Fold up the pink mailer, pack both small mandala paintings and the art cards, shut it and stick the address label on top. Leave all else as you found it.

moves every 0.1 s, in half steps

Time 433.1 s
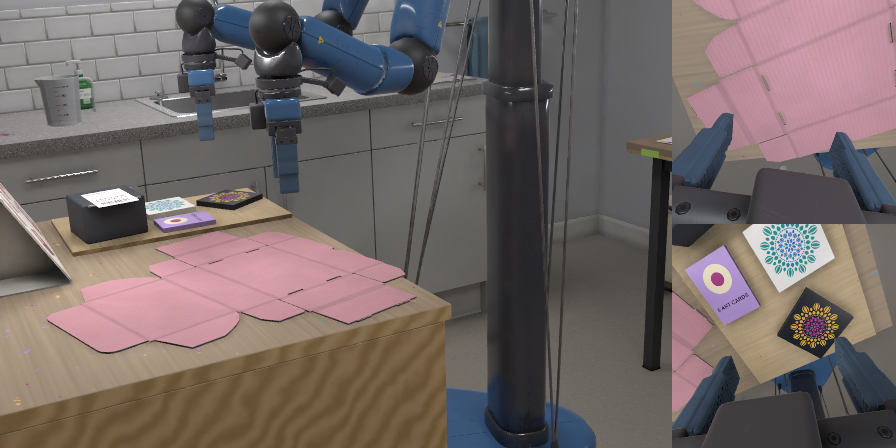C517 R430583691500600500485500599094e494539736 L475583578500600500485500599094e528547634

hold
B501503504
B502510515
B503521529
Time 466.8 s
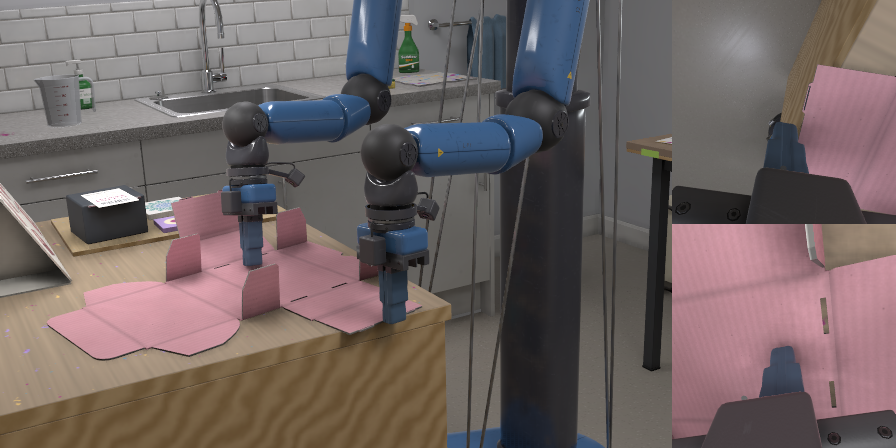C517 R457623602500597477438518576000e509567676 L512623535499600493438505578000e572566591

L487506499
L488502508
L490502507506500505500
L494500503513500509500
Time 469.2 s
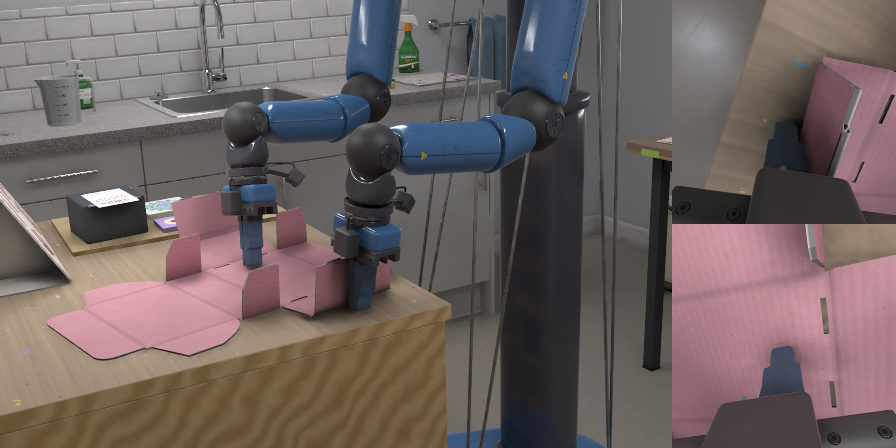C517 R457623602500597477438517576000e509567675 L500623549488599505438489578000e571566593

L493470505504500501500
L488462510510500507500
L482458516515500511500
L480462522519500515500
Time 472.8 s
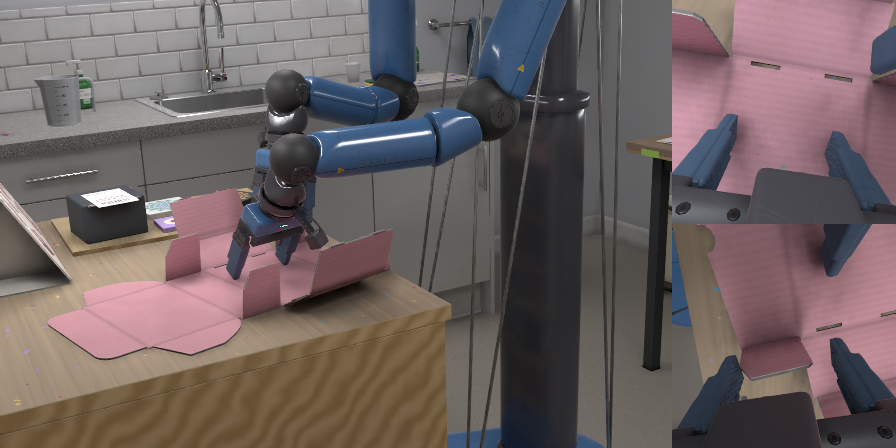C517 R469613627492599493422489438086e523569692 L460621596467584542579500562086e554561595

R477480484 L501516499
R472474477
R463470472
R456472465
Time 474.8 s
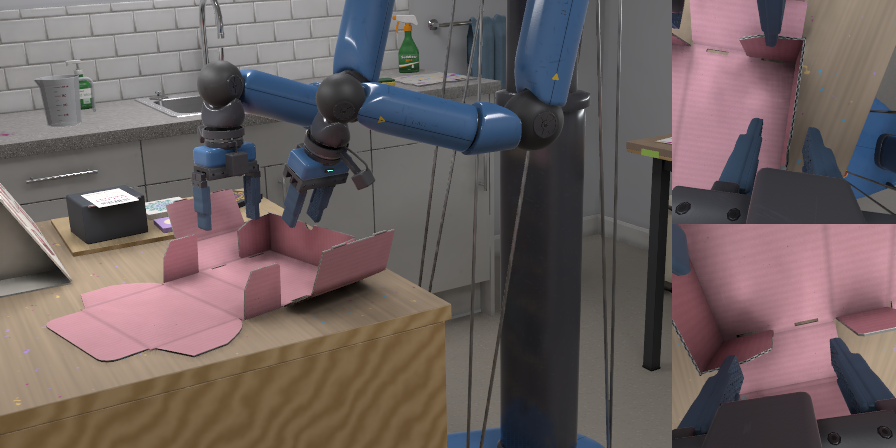C517 R448606610498600498423497437085e502564669 L479606604469589532578504563040e574568603

L494576522501500490500
L493548510501500493500
L497516503
hold
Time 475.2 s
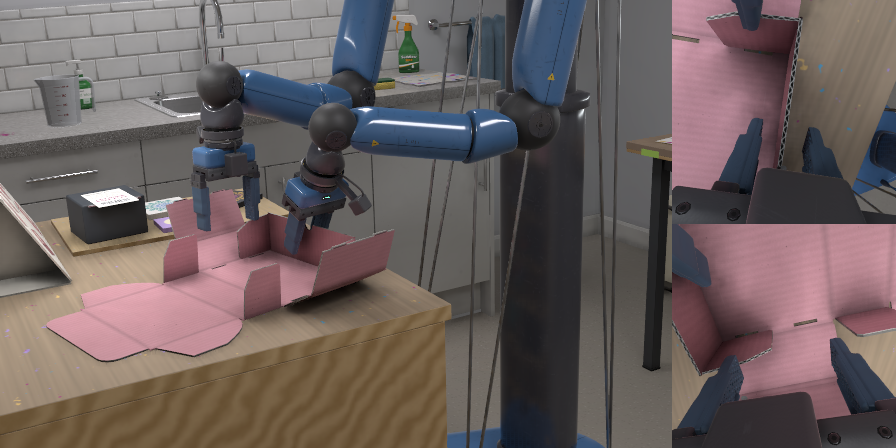C517 R448607610498600498423497437085e502564669 L478617607473591533578500563040e572568603

L500498500500500500460
hold
hold
hold
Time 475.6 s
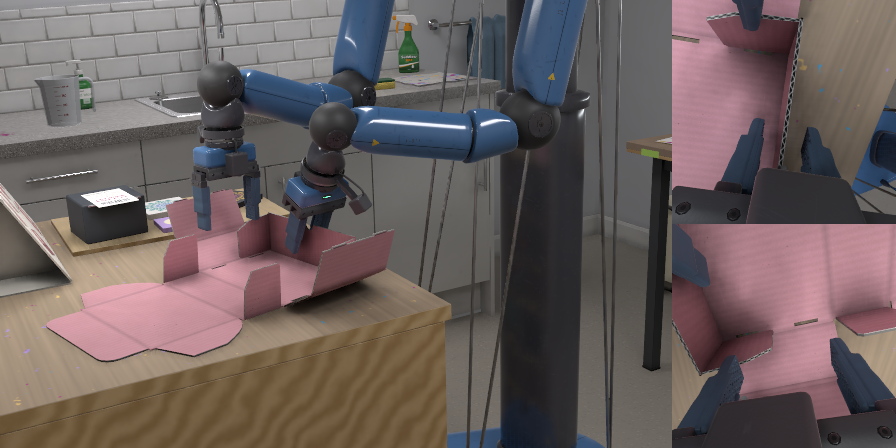C517 R448606610498600498423497437085e502564669 L478617607473591533578500563030e572568603

hold
hold
hold
hold
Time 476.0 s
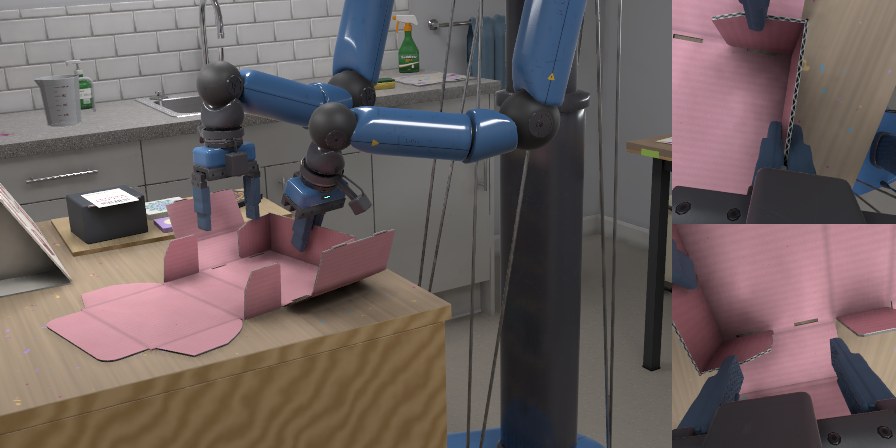C517 R448607610498600498423498437086e502564669 L478617607473591532577500564007e572568603

L503502503
L503508503
L503514503
hold
hold
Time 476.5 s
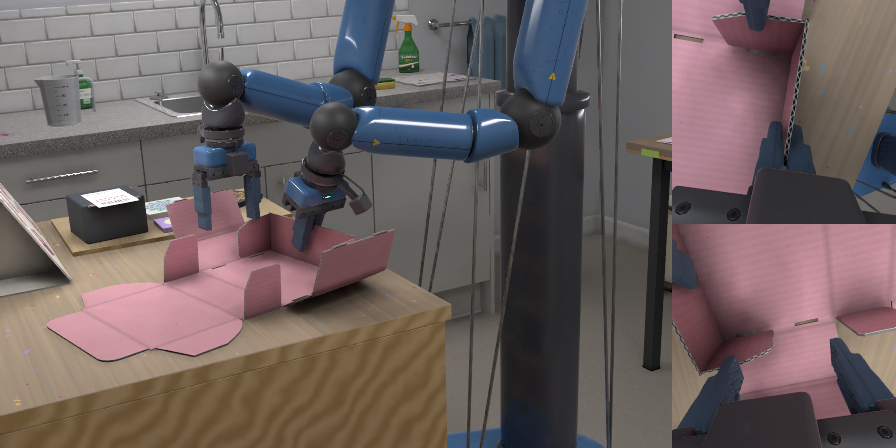C517 R448606610498600498423497437085e502564669 L478617607472591532577501564007e572567603

hold
R479482484496498504500
R459460465493496507500
R441466449
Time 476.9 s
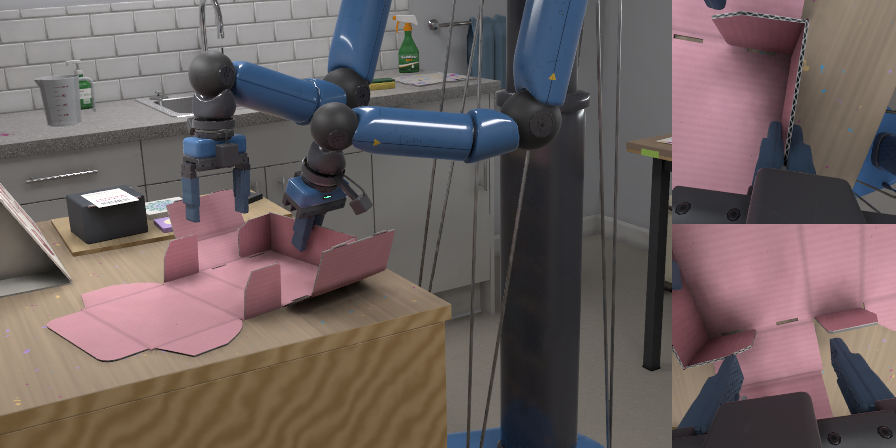C517 R442601606495600495424493436085e499562666 L478617607472591532577501564007e573568603

R434488442501498499500 L501516501
R434510445504500496500
R441530452504500496500
R465560470504500496500
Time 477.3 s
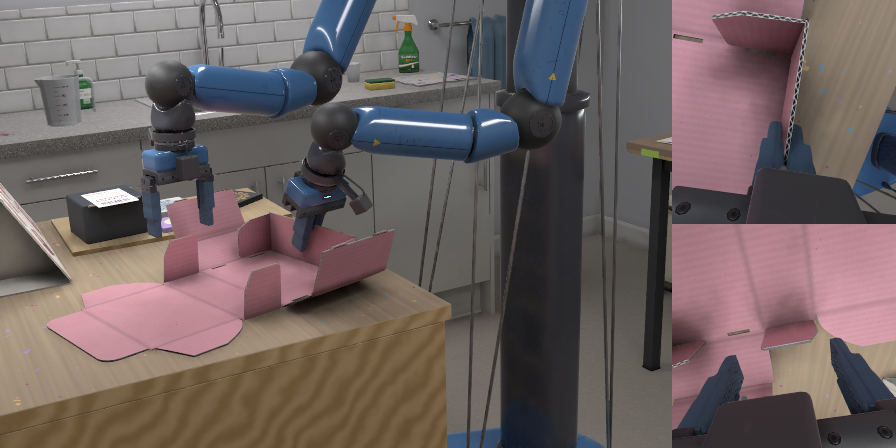C517 R429605594498600499424498435085e486553653 L478617607472591532577501564007e573568603

R490576491503500497500
R510554509501500499500
R519516518
R519492518
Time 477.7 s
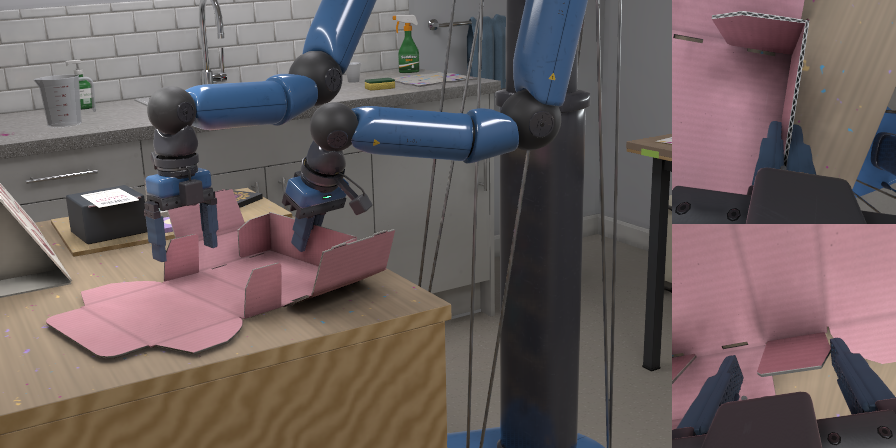C517 R431613596499600499424499435086e486553653 L478617607472591532577501564007e573568603

R518484516
R525480520
R532474527
R540478534
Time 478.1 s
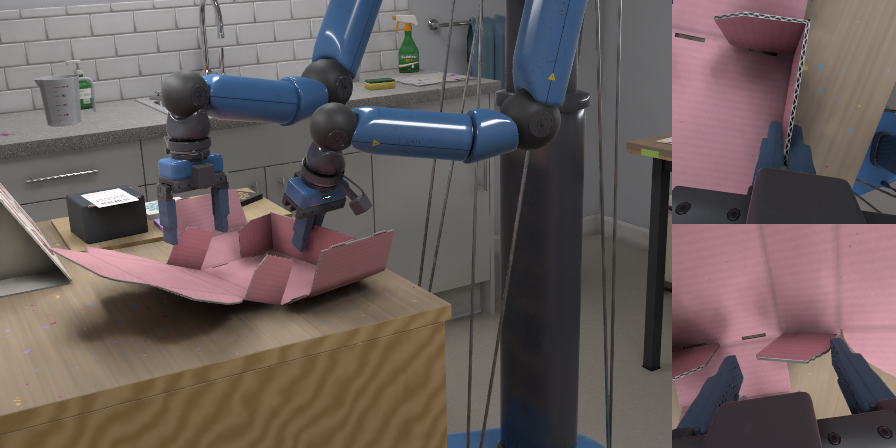C517 R436607600498600499424498435086e491557658 L478617607473590533577501563007e572568603

R544484538
R547492540
R547502540504500496484
R540510534504500496500
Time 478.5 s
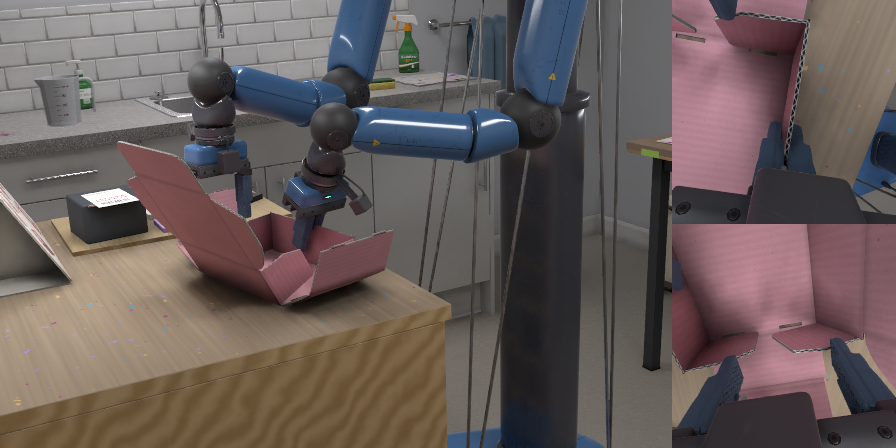C517 R446605608498600498424497435086e499562666 L478617607472590532577501563007e572568603

R531516526503500497476
R519520518
R507518507
R500514503
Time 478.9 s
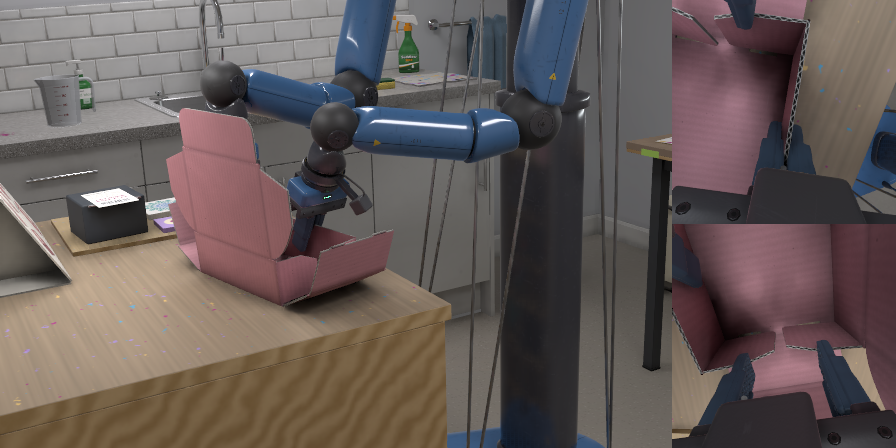C517 R449607611498600498424498435062e503564669 L478617607472590532577501563007e572568603

hold
hold
R499512501503500497500 L499516501500500497511
hold
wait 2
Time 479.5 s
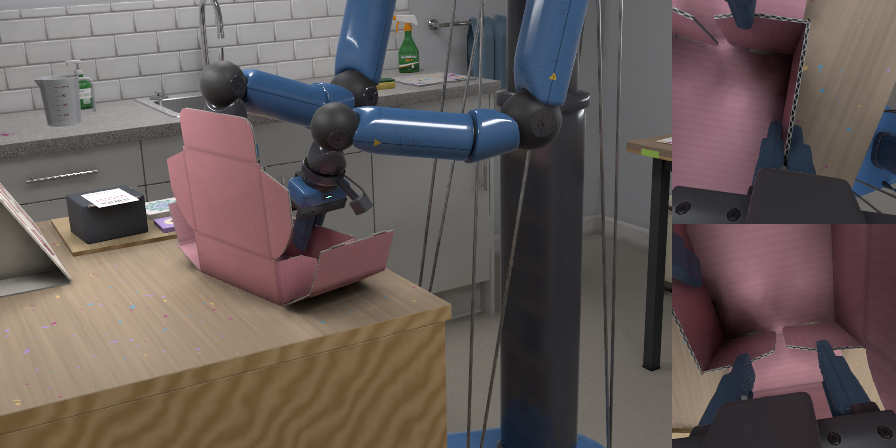C517 R449607611499600499424498435062e503564669 L479618607473591532577501563013e572568603

hold
L496502499
L504478490497500500528
L515444478490500502500
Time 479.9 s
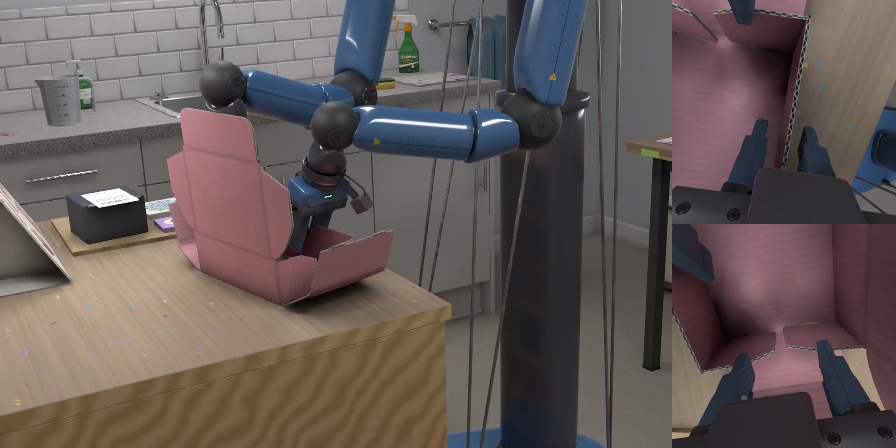C517 R449607611499600499424498435062e503564669 L479615606473591531577502563039e573568603

L518426468485496502500
L520428464483488501500
L514446458490468496500
L506472449498442490500
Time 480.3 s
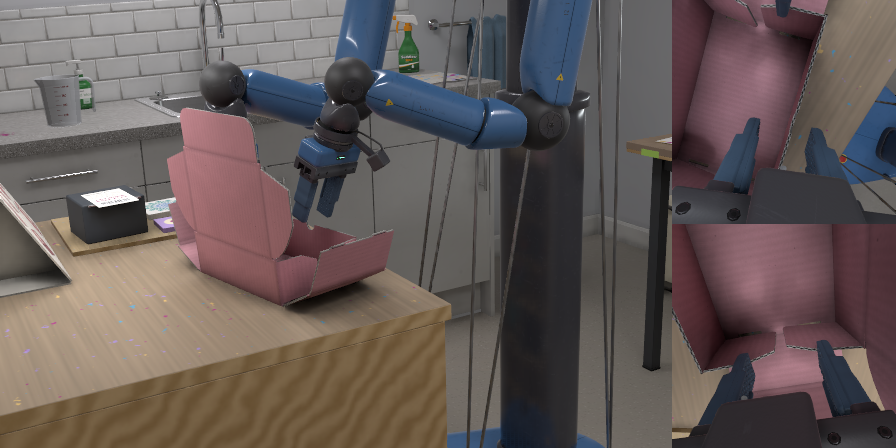C517 R449607611499600499424498435062e503564669 L483601597469594517565508576046e576568603

L502492442502426489500
L500500441505422488500
L502500442505422488500
L503500443504422487500
